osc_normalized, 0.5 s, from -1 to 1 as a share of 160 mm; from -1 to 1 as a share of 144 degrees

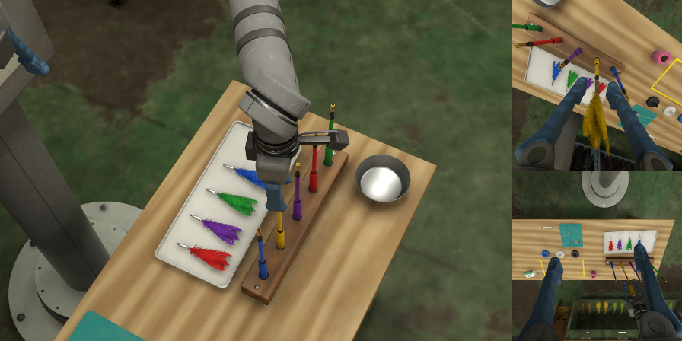R 327 -94 545, 0 0 -100, -18 98 0, 124. L 623 91 267, 0 0 -100, 34 -94 0, 35. Camera 900 -373 1292, -28 41 -87, 87 50 -5

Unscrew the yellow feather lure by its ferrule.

[0.000, 0.000, 0.000, 0.000, 0.000, 0.000, -1.00, -0.002, 0.000, 0.002, 0.001, 0.000, -0.414, 0.44]
